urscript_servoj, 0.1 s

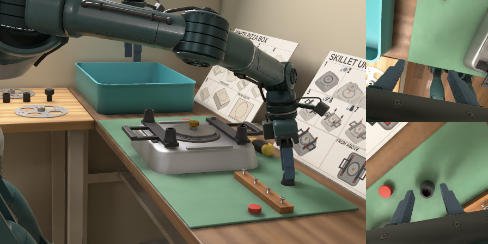R joints 83 31 -105 65 -98 66 -117, 606 -245 840, 18 -8 -98, -41 -91 0, 48. L joints 100 67 -94 116 -84 93 -132, 401 296 1011, 1 -1 -100, 0 -100 1, 80. Torso joints 401. Base. Camera -54 -1245 1241, 36 90 -25, 93 -36 6
servoj([1.4548, 0.5397, -1.8241, 1.1342, -1.7155, 1.1520, -2.0472]) # right
rq_move(144) # right
servoj([1.7455, 1.1776, -1.6326, 2.0194, -1.4696, 1.6224, -2.2985]) # left
rq_move(69) # left
set_torso([0.401])
set_base([0.000, 0.000, 0.0000])

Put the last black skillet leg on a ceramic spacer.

servoj([1.4251, 0.5216, -1.8258, 1.0894, -1.7198, 1.1244, -2.0653]) # right
